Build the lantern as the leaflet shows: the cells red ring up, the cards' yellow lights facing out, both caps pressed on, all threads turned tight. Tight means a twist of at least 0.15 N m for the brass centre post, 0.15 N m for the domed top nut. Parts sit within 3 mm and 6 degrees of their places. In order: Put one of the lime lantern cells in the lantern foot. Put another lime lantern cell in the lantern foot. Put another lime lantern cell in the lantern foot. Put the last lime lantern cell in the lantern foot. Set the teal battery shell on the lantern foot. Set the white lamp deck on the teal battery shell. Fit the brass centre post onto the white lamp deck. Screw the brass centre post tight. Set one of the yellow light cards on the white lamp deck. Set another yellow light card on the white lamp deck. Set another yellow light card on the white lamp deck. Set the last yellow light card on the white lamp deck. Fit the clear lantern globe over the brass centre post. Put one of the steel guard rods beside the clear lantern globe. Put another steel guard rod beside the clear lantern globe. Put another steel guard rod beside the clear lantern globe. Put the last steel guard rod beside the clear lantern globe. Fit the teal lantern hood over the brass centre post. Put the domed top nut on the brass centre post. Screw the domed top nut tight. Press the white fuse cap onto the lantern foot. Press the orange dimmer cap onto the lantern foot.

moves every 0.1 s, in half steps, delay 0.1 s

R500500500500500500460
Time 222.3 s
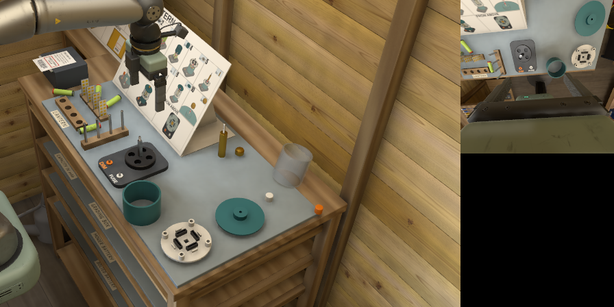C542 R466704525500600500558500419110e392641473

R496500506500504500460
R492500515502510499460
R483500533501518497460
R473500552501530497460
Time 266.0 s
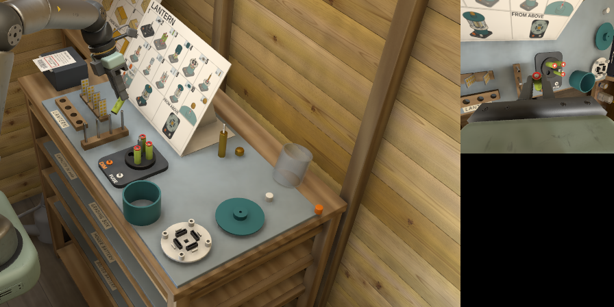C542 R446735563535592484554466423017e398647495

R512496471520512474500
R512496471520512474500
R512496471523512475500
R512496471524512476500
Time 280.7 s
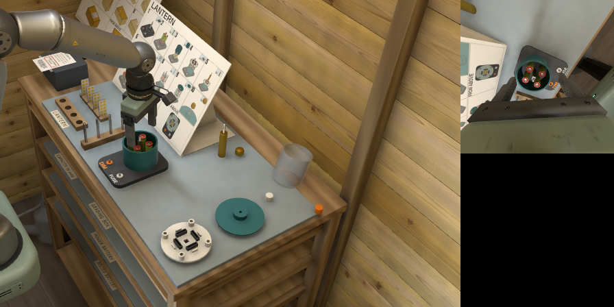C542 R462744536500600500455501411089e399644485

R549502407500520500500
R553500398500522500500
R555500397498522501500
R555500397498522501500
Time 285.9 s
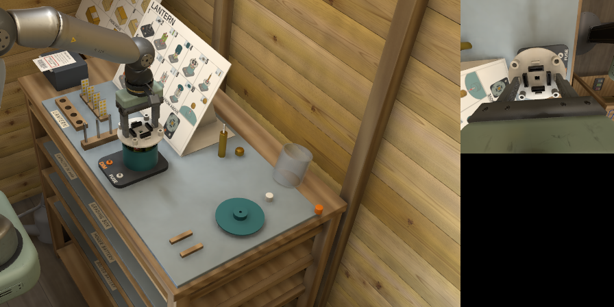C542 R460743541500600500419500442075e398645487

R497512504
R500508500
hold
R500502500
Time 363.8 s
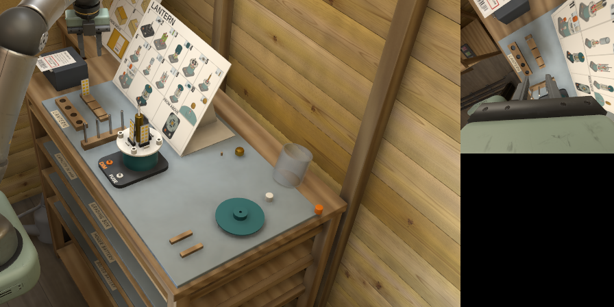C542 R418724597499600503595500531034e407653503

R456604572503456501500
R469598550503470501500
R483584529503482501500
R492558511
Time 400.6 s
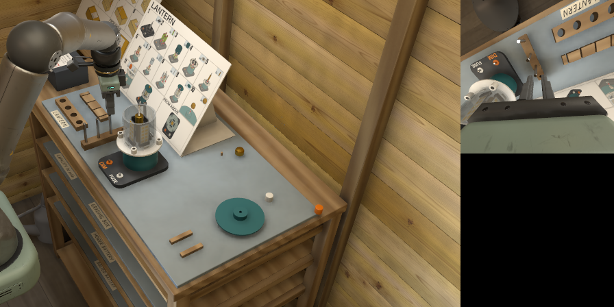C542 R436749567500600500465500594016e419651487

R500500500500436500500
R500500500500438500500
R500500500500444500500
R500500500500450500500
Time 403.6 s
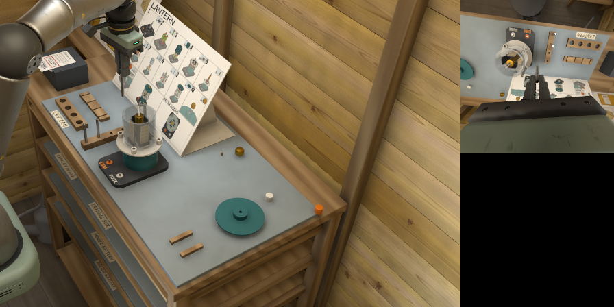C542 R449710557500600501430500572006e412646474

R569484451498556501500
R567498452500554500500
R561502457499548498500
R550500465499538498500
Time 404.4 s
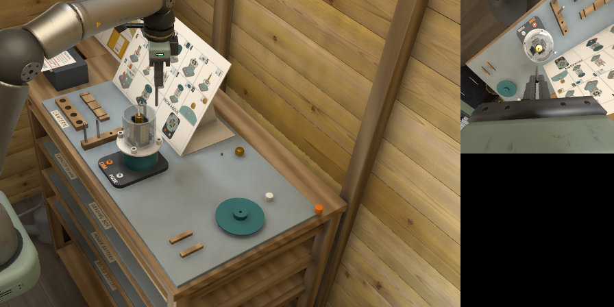C542 R472705541500600500485500599006e414646471

R506512495500504500500
R512528492500510500500
R511552495
R504574498
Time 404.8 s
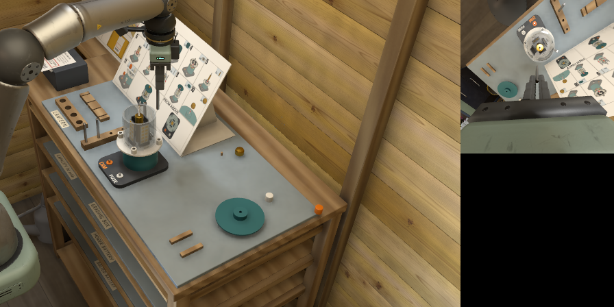C542 R473708540500600500489500599006e415647471

R500584500
R500578500
R500554500
R500530500
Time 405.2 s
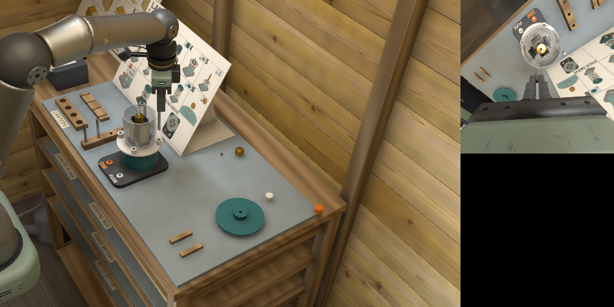C542 R473725540500600500490500599006e418648471

R498514501
R498508501
hold
hold
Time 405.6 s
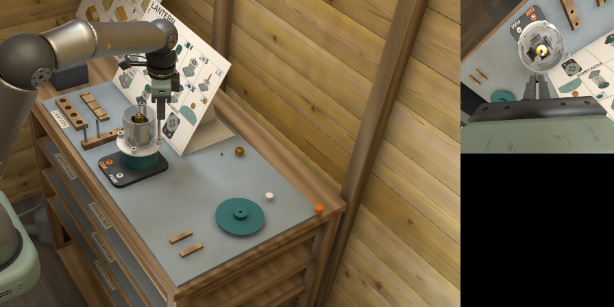C542 R473730540500600500490500599006e419648471

hold
R500500500
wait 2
R500502500
R500504500
R502506499
R502508499
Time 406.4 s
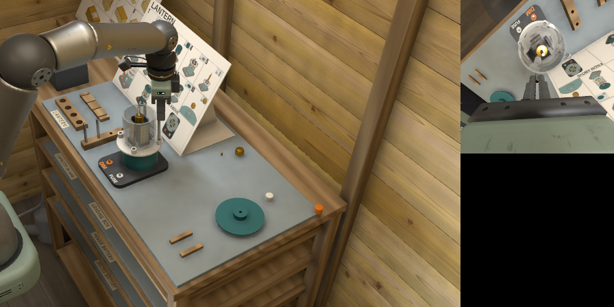C542 R473731540500600500490500599006e419649471

R500510500
R500510500
R500510500
R500510500
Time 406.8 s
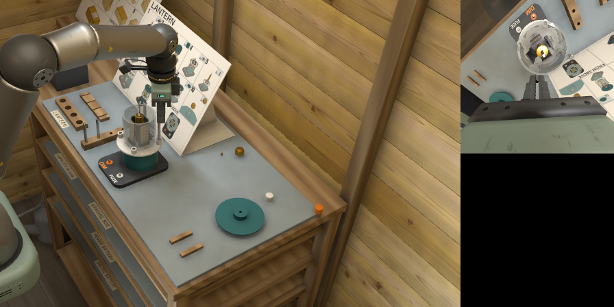C542 R473733540500600500490500599006e420649471

R500510500
R500510500
R500508500
hold
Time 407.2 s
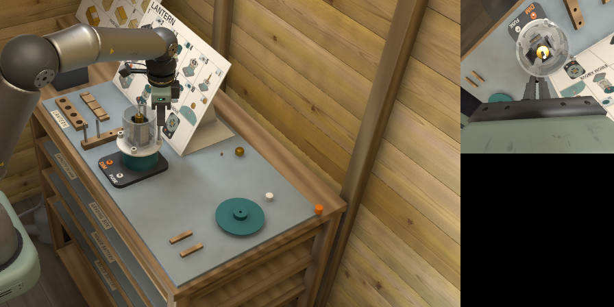C542 R473735540500600500490500599006e420649471

hold
R500500500500500500510
hold
hold
hold
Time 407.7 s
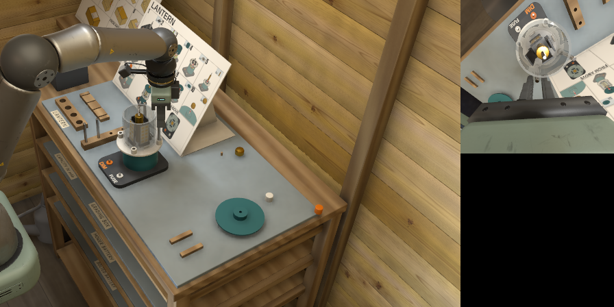C542 R473735540500600500489500599016e420649471

hold
hold
R500494500
R500488500
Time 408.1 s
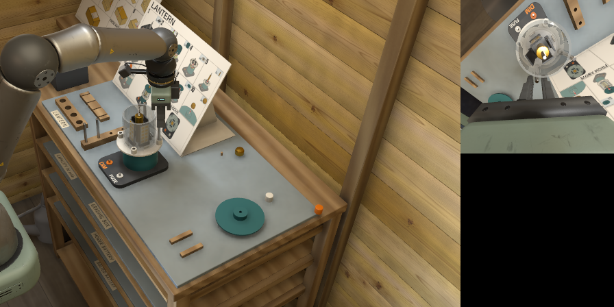C542 R473735540500600500490500599016e420649471

R500474500
R500454500
R495442503498504501503
R484440508498508501500
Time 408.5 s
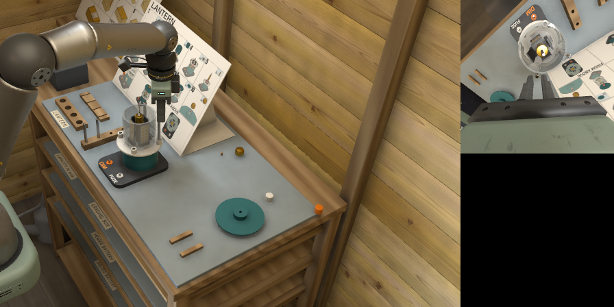C542 R473729539500600500490500599016e418648471

R465450516500516500500
R441466526500528500500
R421488534500540500500
R408510540500546500500
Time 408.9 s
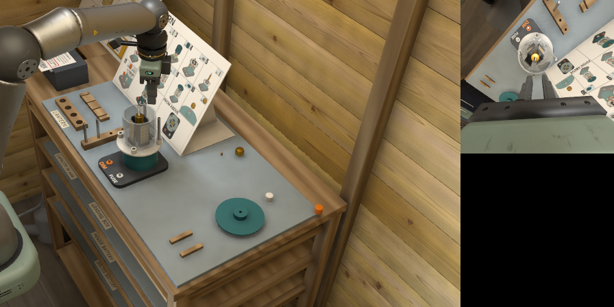C542 R465718543500600500503500600019e411646472

R400532542500550500500
R399554545500550500500
R407574541500548500500
R417586536500544500500
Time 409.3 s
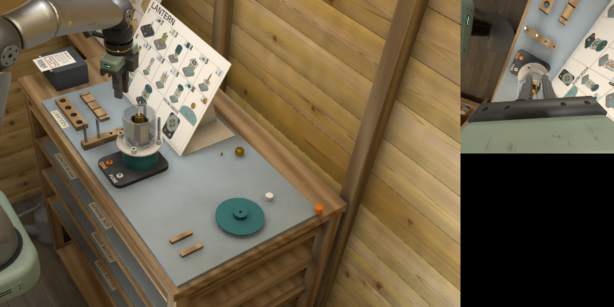C542 R444725553500600500539500592019e403643475

R436586529500534500500e522510525
R457580518501522502500
R478562509501512502500
R491538505
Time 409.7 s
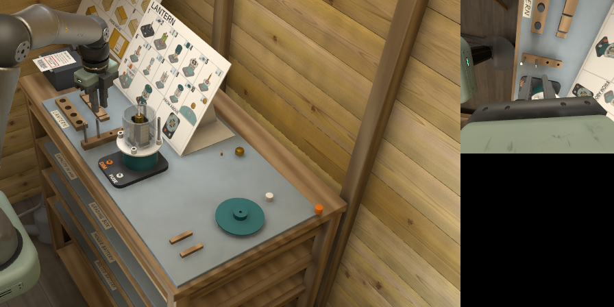C542 R430743559500600500562500579019e407645481

R498518501
R502506499
R500502500
hold
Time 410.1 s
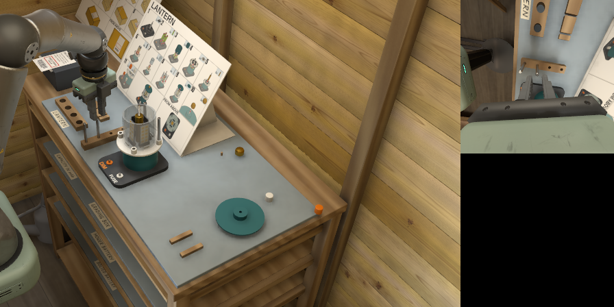C542 R428749560500600500563500577019e409646483

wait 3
R500502500
R500514500
R500526500
R500530500
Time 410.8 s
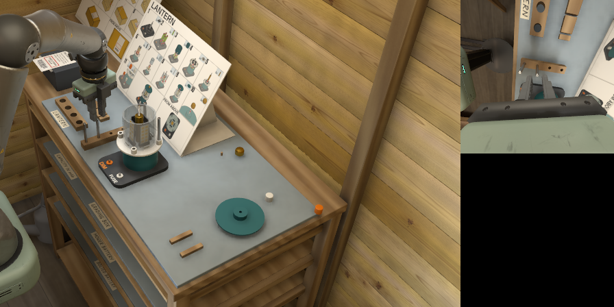C542 R428750560500600500563500577019e409647484

R500526500
R500516500
R500508500502500499481
hold
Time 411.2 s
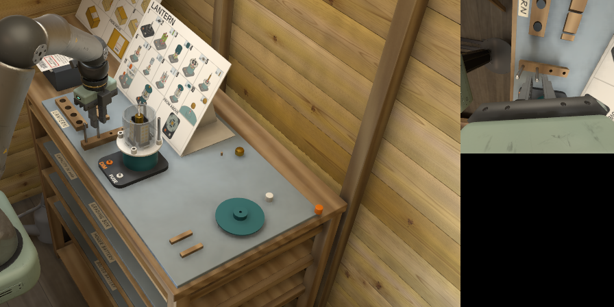C542 R428756560500600500563500577019e412648485

hold
hold
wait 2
R500496500
R500486500
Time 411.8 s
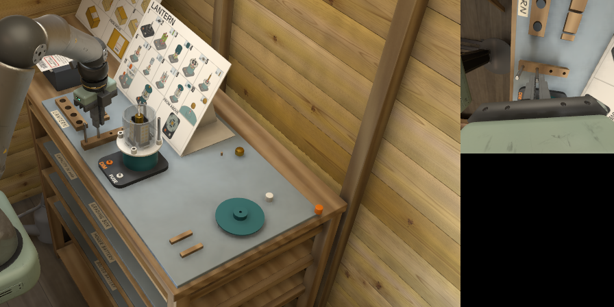C542 R428756560500600500563500578006e412648485

R500474500
R500448500
R502422499
R504402494498506501500
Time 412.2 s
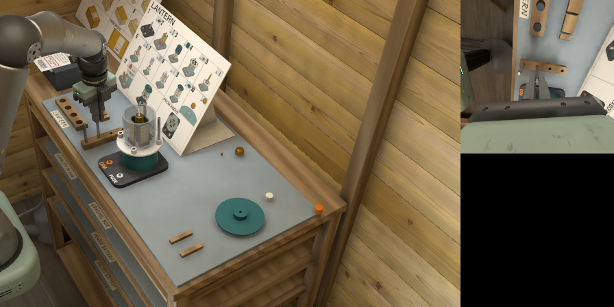C542 R428749560500600500563499577006e408646483

R511390487498514501500
R523386475500524500500
R533390463500534500500
R543400453500544500500
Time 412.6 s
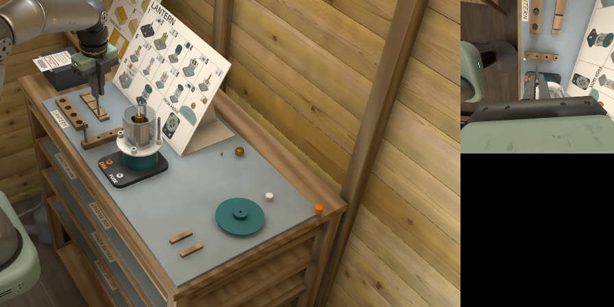C542 R431726556500600500571500570006e397642476

R550414445498552501500
R555440440498556501500
R555466440500556500500
R553484441500554500500
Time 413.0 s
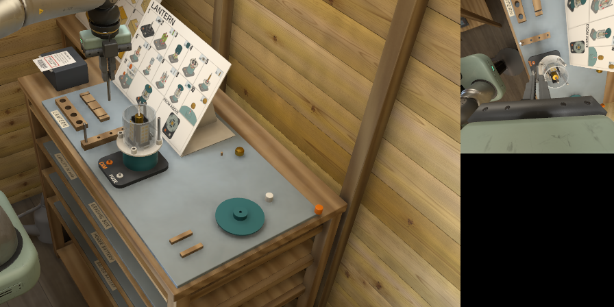C542 R442707544500600500592500538006e389640471

R551496442500554500500
R546502449499548498500
R537502458499538498500
R526512471500528500500
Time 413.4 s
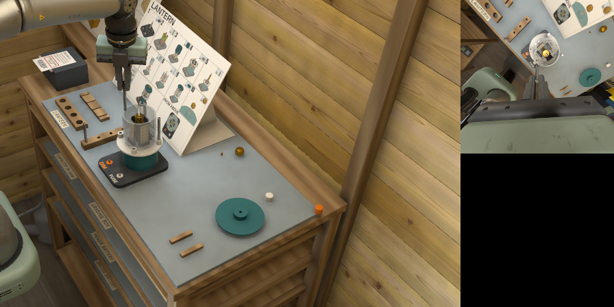C542 R453705532500600500600500499006e387640469

R518528482498516501500
R507552492498506501500
R502574499500502500500
R500582500
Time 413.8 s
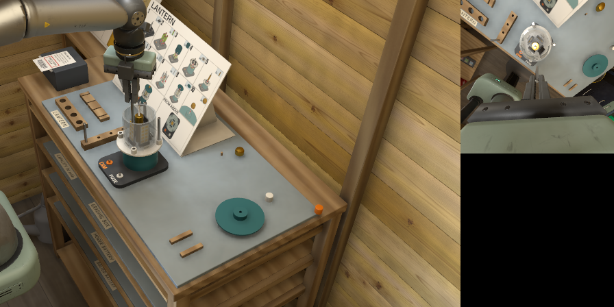C542 R457711527500600500599500484006e389640469

R500578500
R498556501
R498530501
R500514500
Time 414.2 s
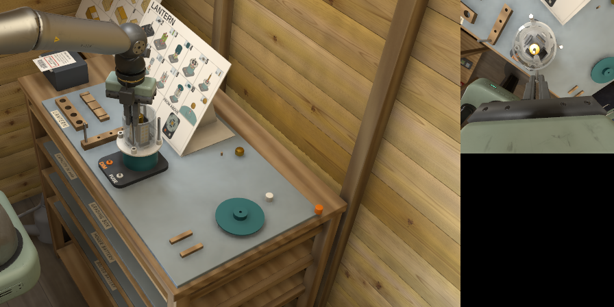C542 R457728527500600500599500484006e393641470

R502506499
R500502500
hold
R500500500
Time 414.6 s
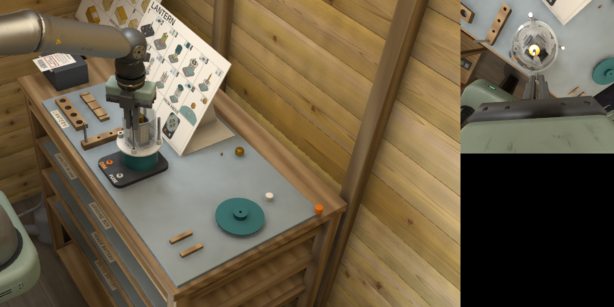C542 R457730527500600500599500484006e394641470

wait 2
R500502500
R500504500
R498506501
R498508501
R500510500
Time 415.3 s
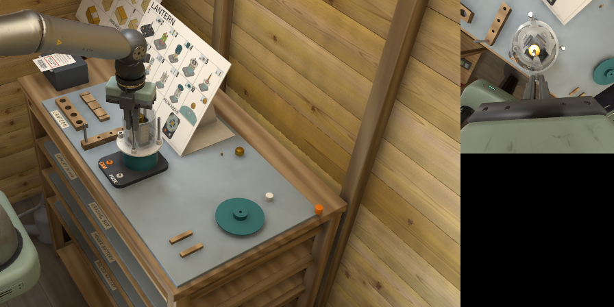C542 R457731527500600500599500484006e394641470

R502510499
R500508500
R500510500
R500510500
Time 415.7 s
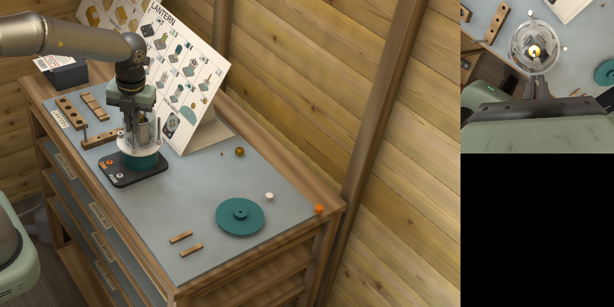C542 R457733527500600500599500484006e395641470

R500510500
hold
R500502500
hold
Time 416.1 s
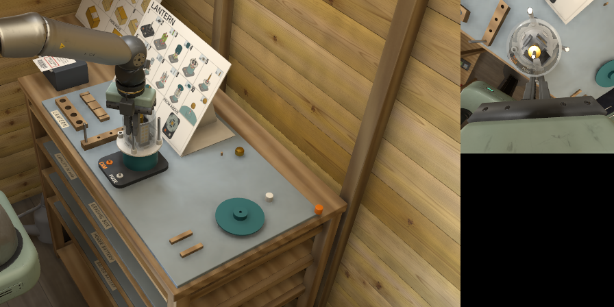C542 R457735527500600500599500484006e396641470

hold
R500502500500500500510
hold
hold
hold
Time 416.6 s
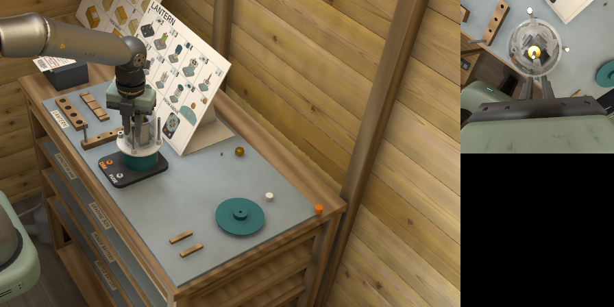C542 R457735527500600500599500484016e396641470

R500498500
hold
R500494500
R500488500
R500476500
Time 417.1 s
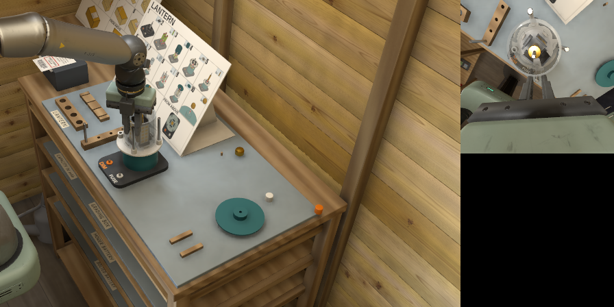C542 R457734527500600500599500484016e396641470

R500460500
R496458502500502500500
R489470505500506500500
R477482516500514500500
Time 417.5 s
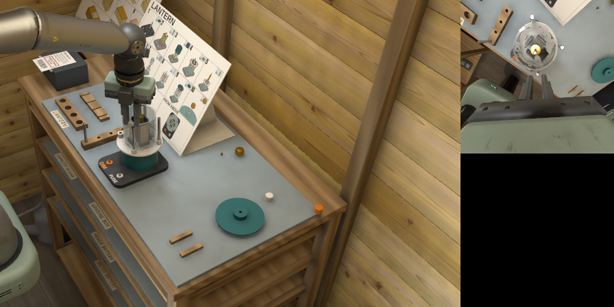C542 R456726528500600500598500483016e392640470

R460492527500524500500
R445500537500532500500
R437502544500536500500
R434500547500538500500
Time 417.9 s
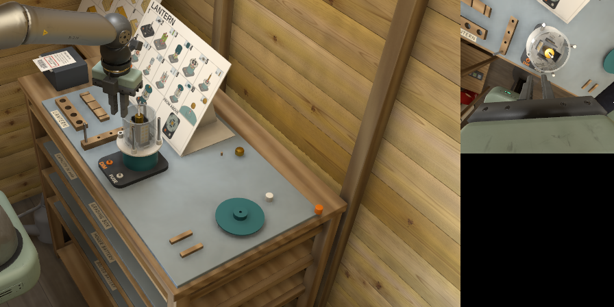C542 R446725534500600500593500463016e389640470

R433500548500540500500
R432506546500540500500
R432518546501540502500
R435538545501538502500
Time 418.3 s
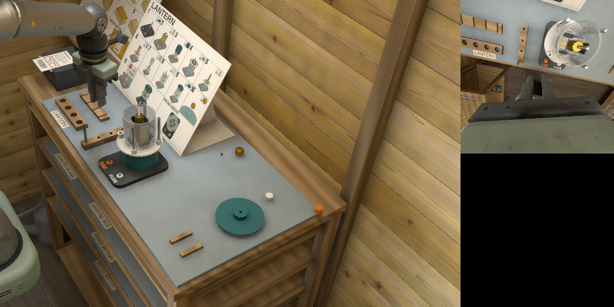C542 R431726545501600500578499437016e386640471

R444562540500534500500
R456578532500528500500e544510525
R472582519501518502500e550512526
R487568509503510501500
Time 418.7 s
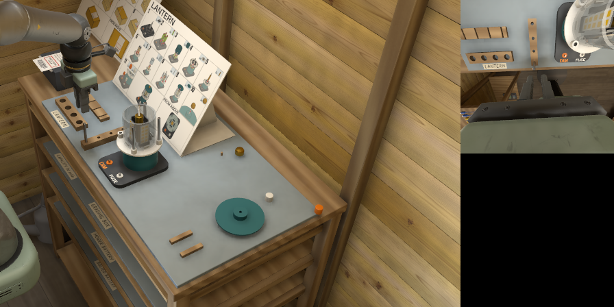C542 R420740553500600499561499420016e393641476

R493544504
R498522501500500500500
R502510499
hold
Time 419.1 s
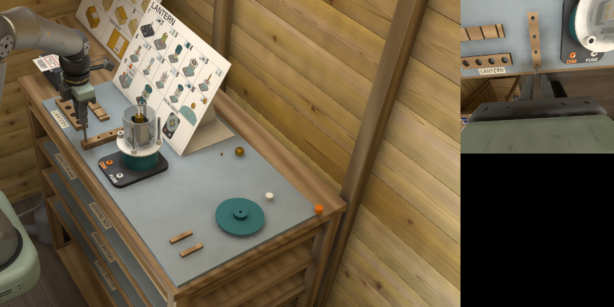C542 R419749554500600500558500419016e399643479

R500500500
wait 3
R500502500
R500514500
R500526500
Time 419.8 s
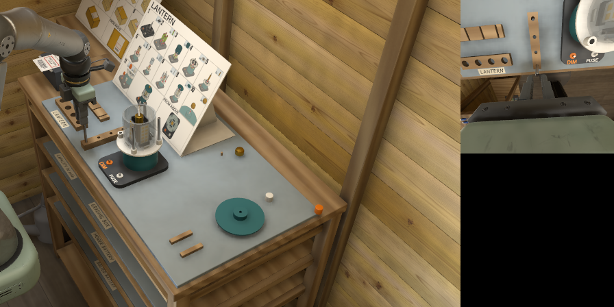C542 R419750554500600500559500419016e399643480

R500528500
R500526500
R500518500
R500508500500500500484
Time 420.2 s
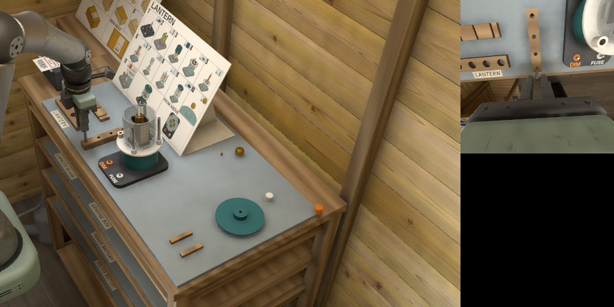C542 R419756554500600500559500419016e402644482

hold
hold
hold
hold
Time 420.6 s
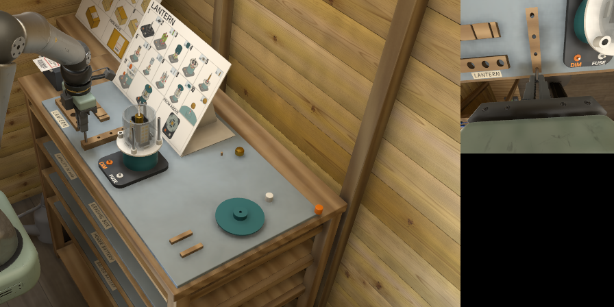C542 R419756554500600500559500419006e403645482

hold
R500496500
R500488500
R500478500
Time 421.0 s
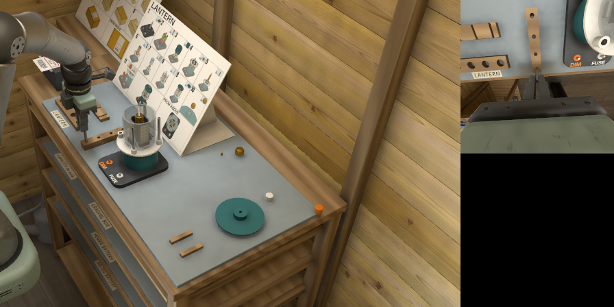C542 R419756554500600500559500419006e403644482

R500458500
R502438499500502500500
R508420498500508500500
R519412493500516500500
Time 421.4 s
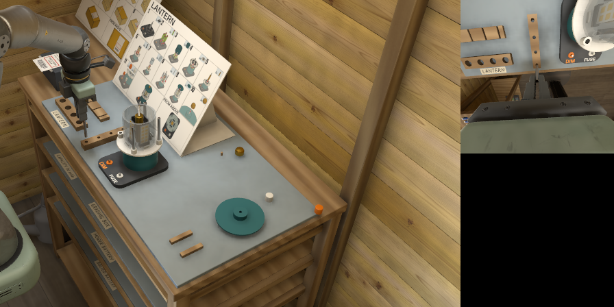C542 R419744554500600500557500418006e397642479

R537418485500530500500
R553432480500544500500
R568452474500558500500
R573470471498564501500
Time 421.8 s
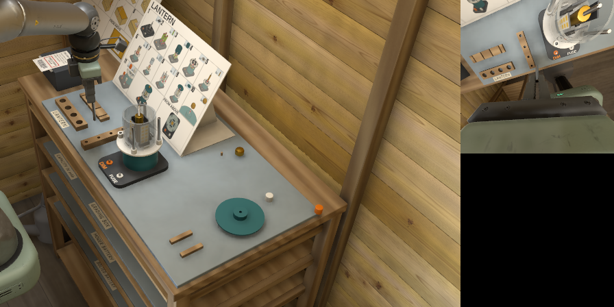C542 R428727550500600500533500406006e390641474

R569486473500560500500
R561500478500550500500
R541510483499536498500
R525518492499522498500
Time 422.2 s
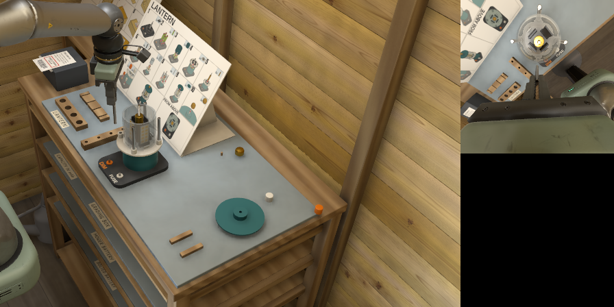C542 R443725544500600500491500400006e393641473

R510520497
R504518498500502500500
R500512500
R500506500
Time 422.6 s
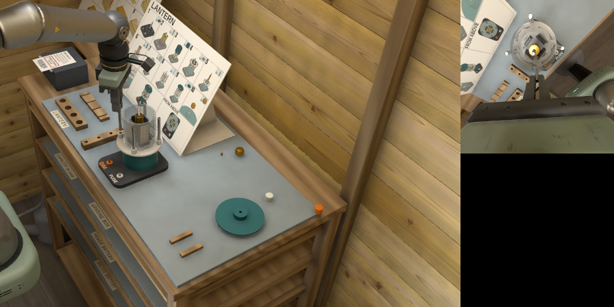C542 R445729544500600500484500401006e395641474

R500502500
hold
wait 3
R500502500
R498506501
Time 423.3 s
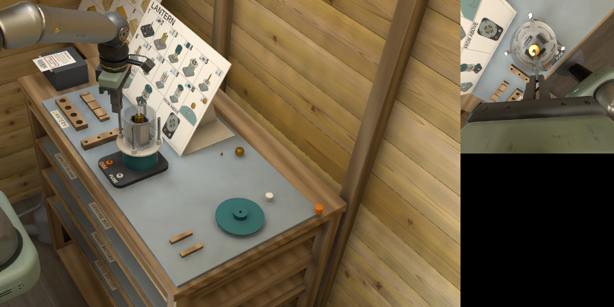C542 R445730544500600500484500401006e396641474

R498508501
R500508500
R500508500
R500510500
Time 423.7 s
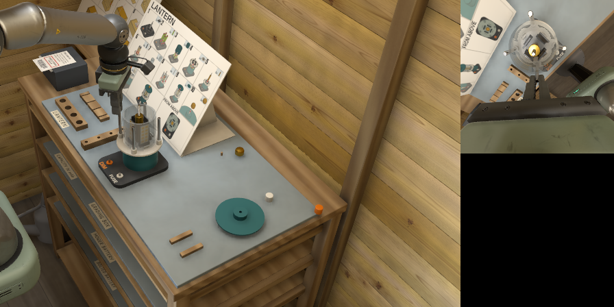C542 R445731544500600500484500401006e396642474

R500510500
R500510500
R500510500
R500510500
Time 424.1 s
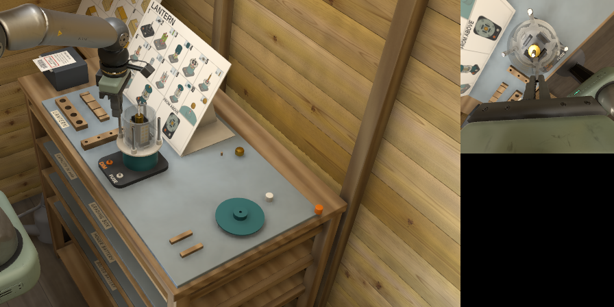C542 R445734544500600500484500401006e397642475

R500508500
hold
hold
R500500500500500500510
hold
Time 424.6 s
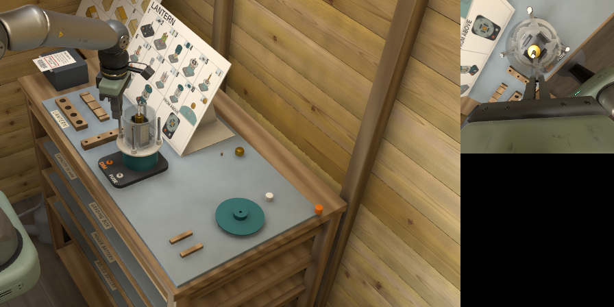C542 R445735544500600500484500401006e397642475

hold
hold
hold
hold
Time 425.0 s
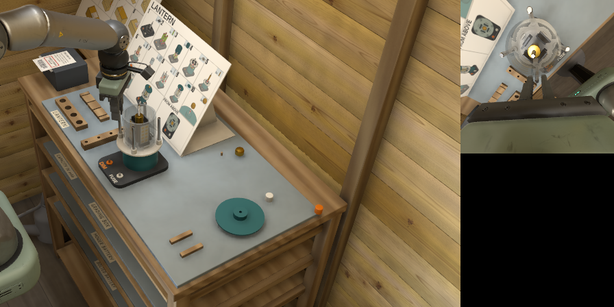C542 R445735544500600500484500401016e397642475

R500498500
R500490500
R500480500
R500464500
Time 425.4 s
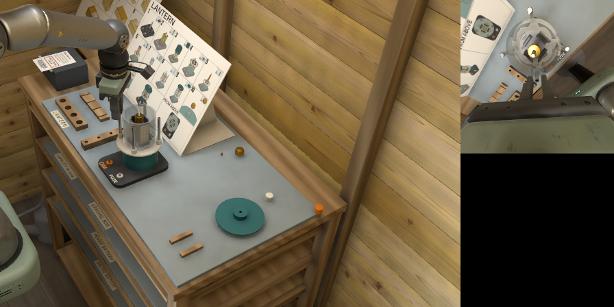C542 R445734544500600500484500401016e397642475

R502448499500500500534
R512440492
R526444484
R551460472
